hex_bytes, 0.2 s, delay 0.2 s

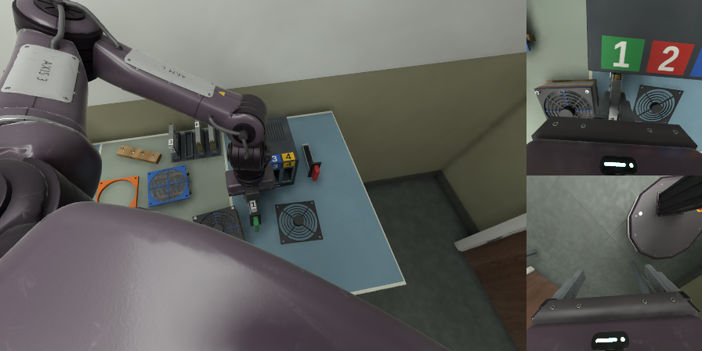R 329 732 -232, 0 100 0, -88 0 48, 110. L -31 619 289, 0 100 0, 98 0 18, 15. Base. Head 29 60. Camera 1502, 0 87 50, 100 0 0

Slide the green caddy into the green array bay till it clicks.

8008008008008008000009057FD8027F78087EAFFF800800800800800
